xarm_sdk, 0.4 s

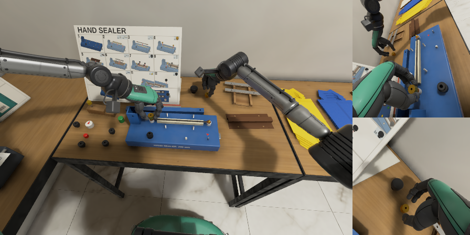R 667 -92 41, 1 0 -100, 96 26 1, 33, tips 15 23 124, 24 71 125, 6 71 125, -10 40 66, -21 39 59. L 477 128 79, 0 1 -100, -42 91 1, 15, tips 17 -31 124, 23 -61 125, 6 -61 125, -9 -40 58, -21 -40 53. Base. Head 4 43. Camera 151 7 495, 61 6 -79, 8 -100 -1
right.set_servo_cartesian([666.7, -91.6, 40.8, 179.5, 0.0, 105.3])
right.set_gripper_position(292)
right.move_thumb(14.7, 22.9, 124.5)
right.move_index(24.0, 71.0, 125.0)
right.move_middle(6.5, 70.8, 125.4)
right.move_ring(-9.7, 40.5, 65.6)
right.move_little(-21.4, 39.0, 59.3)
left.set_servo_cartesian([476.6, 128.2, 79.0, 179.6, 0.4, -155.0])
left.set_gripper_position(129)
left.move_thumb(16.7, -31.4, 124.4)
left.move_index(23.2, -60.6, 124.7)
left.move_middle(6.1, -61.3, 124.7)
left.move_ring(-9.4, -40.3, 57.9)
left.move_little(-21.4, -40.4, 52.6)
base.move(0.0, 0.0, 0.0)
head.move(4.4, 42.7)

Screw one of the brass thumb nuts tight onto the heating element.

right.set_servo_cartesian([666.9, -91.9, 40.5, 179.5, -0.1, 105.3])
right.set_gripper_position(295)
right.move_thumb(14.8, 22.7, 124.5)
right.move_middle(6.5, 70.6, 124.9)
right.move_ring(-9.7, 40.5, 65.3)
right.move_little(-21.2, 38.9, 59.3)
left.set_servo_cartesian([477.9, 127.2, 80.2, 179.7, 0.4, -196.2])
left.set_gripper_position(0)
left.move_thumb(14.2, -40.2, 121.9)
left.move_index(22.4, -58.0, 123.5)
left.move_middle(6.1, -58.2, 123.3)
left.move_ring(-10.4, -41.5, 56.7)
left.move_little(-21.3, -41.2, 51.7)
base.move(0.1, -0.2, 0.0)
